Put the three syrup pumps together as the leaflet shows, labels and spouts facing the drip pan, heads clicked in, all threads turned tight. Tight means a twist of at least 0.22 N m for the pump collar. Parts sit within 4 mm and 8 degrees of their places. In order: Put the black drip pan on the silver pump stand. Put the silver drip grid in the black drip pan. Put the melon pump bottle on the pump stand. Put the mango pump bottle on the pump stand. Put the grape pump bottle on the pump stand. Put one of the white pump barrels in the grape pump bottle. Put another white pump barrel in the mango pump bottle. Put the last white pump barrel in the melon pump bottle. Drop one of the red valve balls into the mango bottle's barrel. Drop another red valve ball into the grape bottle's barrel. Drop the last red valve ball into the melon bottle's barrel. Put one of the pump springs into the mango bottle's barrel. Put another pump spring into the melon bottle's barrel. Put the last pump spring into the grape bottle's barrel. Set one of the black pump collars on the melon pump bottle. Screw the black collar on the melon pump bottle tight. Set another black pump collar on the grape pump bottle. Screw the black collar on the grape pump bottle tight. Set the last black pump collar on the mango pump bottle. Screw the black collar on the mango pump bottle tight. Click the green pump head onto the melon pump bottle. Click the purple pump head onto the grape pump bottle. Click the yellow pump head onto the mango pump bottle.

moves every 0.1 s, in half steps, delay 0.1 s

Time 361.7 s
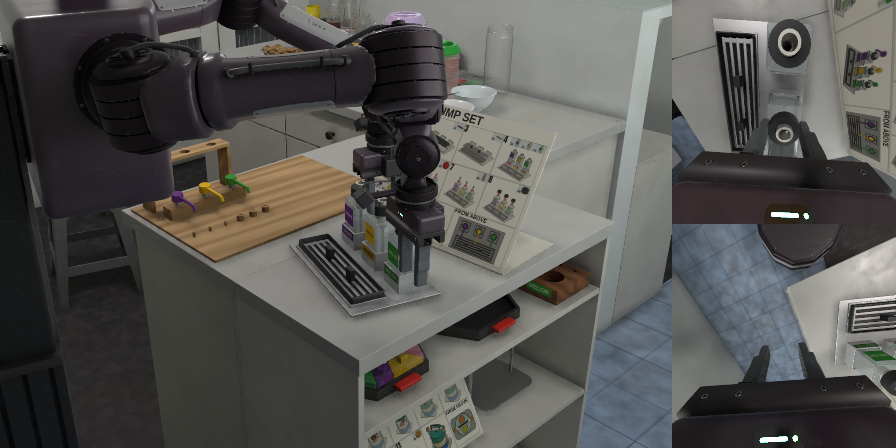C526 R528660531500600500459500591040e516558466 L519665610500600500598500519042e451562615

L496498500500610500500e506502492
L496498500500610500500e506508492
L496500500500612500500e504514496
L496498500500612500500
L496498500500610500500e506504492
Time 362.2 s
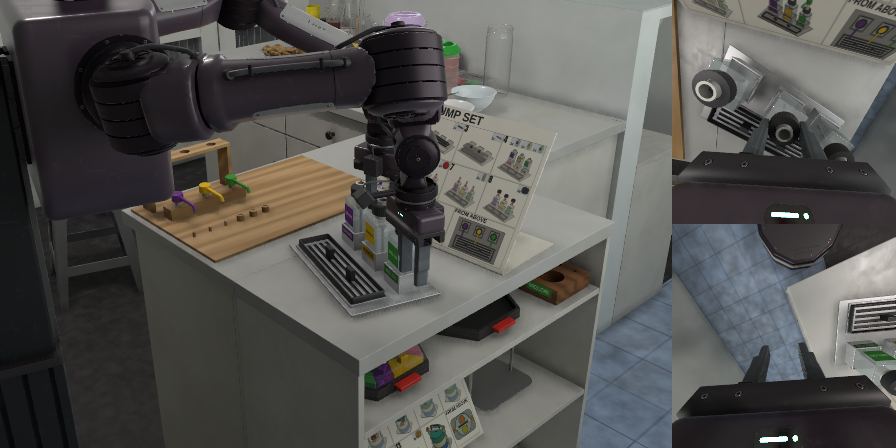C526 R528660531500600500459500591040e516558466 L519666610500600500565500424042e451561615

L496498498500610500500e506508492
L496498500500610500500e506506492
L496498500500612500500e506510490
L496498500500612500500e506512490
L496498500500610500500e506506492
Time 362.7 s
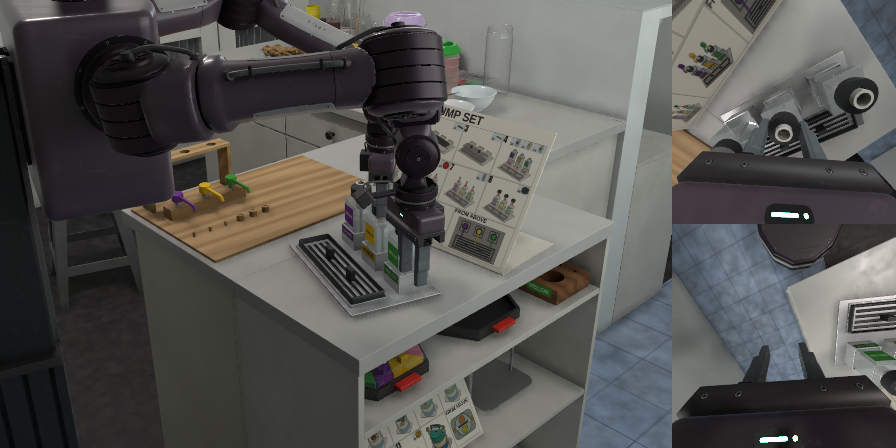C526 R528660532500600500459500591040e516557466 L519666610500600500467500406042e451562615

L496498500500610500500e508500488
L496498500500612500500e508502488
L496498500500612500500
L498498498500606500500
L498498498502570500500
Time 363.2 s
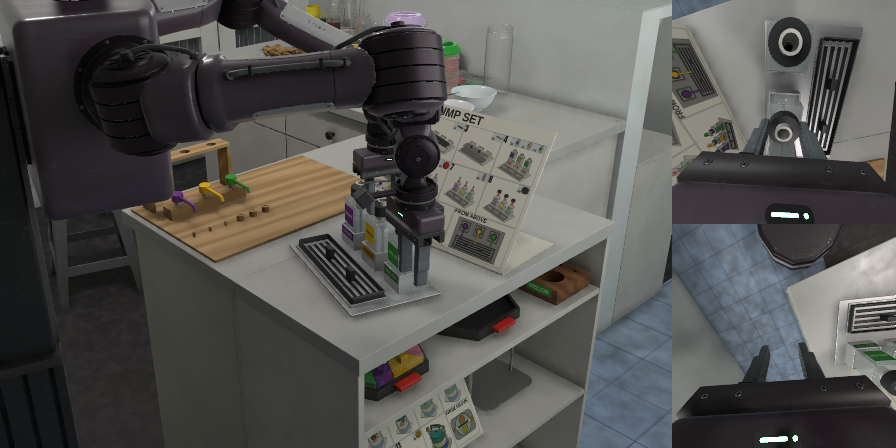C526 R528659532500600500459500591040e516557466 L519666610500600499402500479043e452559614

L496498498
L496498500500506500500
hold
L496498500500502500516
hold
hold
